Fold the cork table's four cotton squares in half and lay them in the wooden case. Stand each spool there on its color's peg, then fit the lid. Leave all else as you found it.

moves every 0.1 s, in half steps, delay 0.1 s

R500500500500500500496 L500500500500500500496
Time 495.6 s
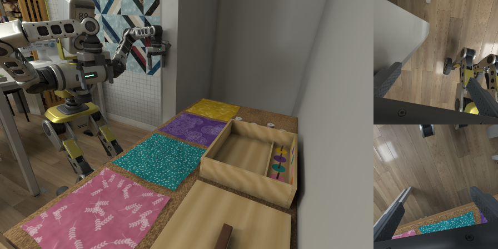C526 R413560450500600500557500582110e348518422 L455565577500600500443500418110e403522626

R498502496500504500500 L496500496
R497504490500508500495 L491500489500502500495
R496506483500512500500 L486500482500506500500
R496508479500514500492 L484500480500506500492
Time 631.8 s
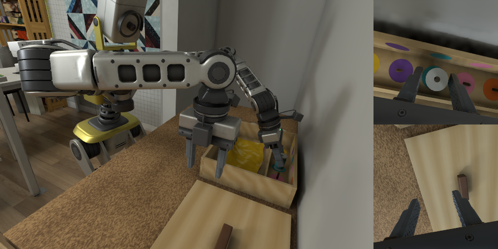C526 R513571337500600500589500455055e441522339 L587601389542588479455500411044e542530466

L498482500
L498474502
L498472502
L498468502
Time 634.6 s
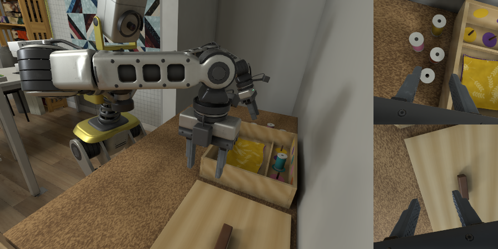C526 R513571337500600500589500455055e441522339 L580587450542588479455500411047e535531530

L505522509
L503522506
L502522504
L500514502
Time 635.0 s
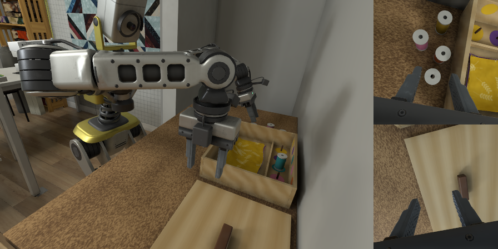C526 R513571337500600500589500455055e441522339 L581591452542588479455500411047e534533531

hold
L500500500
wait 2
L500504500
L500510500
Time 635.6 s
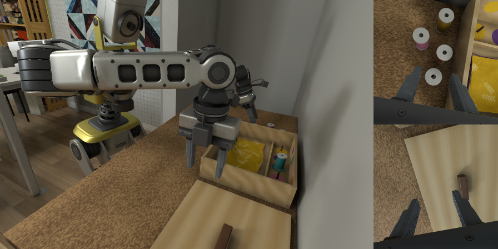C526 R513571337500600500589500455055e441522339 L581592452542588479455500411047e534533531

L502512500
L502512500
L500510500
L500510500
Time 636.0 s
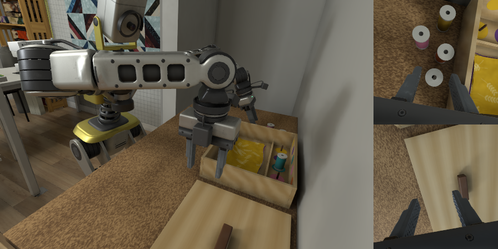C526 R513571337500600500589500455055e441522339 L581595452542588479455500411047e535534531

L502512500
L502512500
L500512500
L500512500
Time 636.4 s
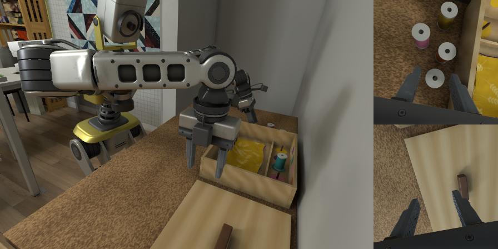C526 R513571337500600500589500455055e441522339 L581597452542588479455500411047e535534531

L502510500e502508496
L502510500e502508496
L500512502e502510496
L500512500
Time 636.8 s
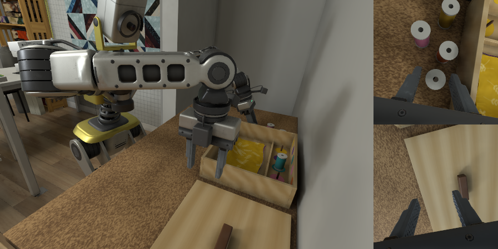C526 R513571337500600500589500455055e441522339 L582600452542588479455500411047e535536530

L500512500
L500512500
L500512500
L502510500
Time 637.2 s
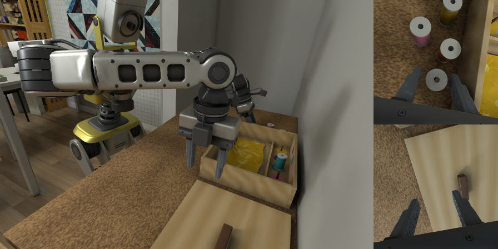C526 R513571337500600500589500455055e441522339 L582602452542588479455500411047e535537530

hold
hold
hold
L500500500502498500494
hold
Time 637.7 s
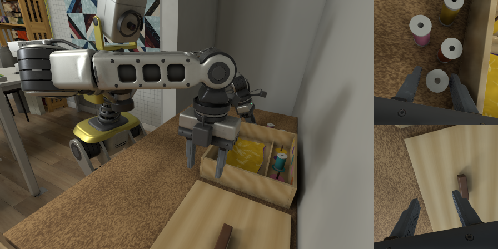C526 R513571337500600500589500455055e441522339 L582603452542588479455500411047e536537530

L500500500500500500500
L500500500500500500494
hold
L500500500500500500494
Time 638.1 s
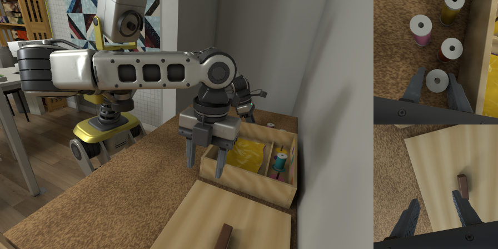C526 R513571337500600500589500455055e441522339 L582603452542588480456501410035e536537529

hold
L500500500500500500494
hold
hold
hold
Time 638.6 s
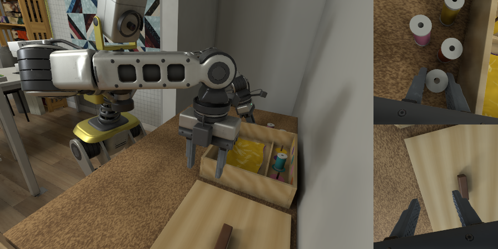C526 R513571337500600500589500455055e441522339 L582603452542588480456501410030e536537529

hold
L500492502
L500482502
L500474502498502500500
L502472502
L502470500
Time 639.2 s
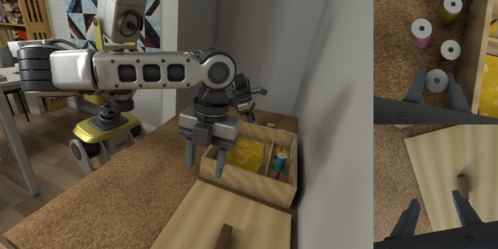C526 R513571337500600500589500455055e441522339 L582600453542588479455500411030e535537530

L500466500
L500460500
L500456498
L501450490500500502500
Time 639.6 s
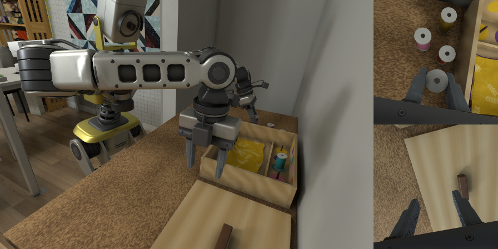C526 R513571337500600500589500455055e441522339 L582593453542588479455500411030e534536532

L500446482e506476485
L501456474500500500500
L504472466
L507486457
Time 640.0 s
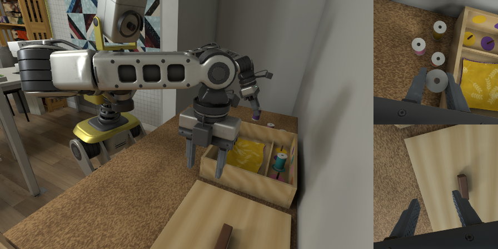C526 R513571337500600500589500455055e441522339 L582582449542588479455500411030e535531529

L512492447
L515496439
L515498435
L517498436
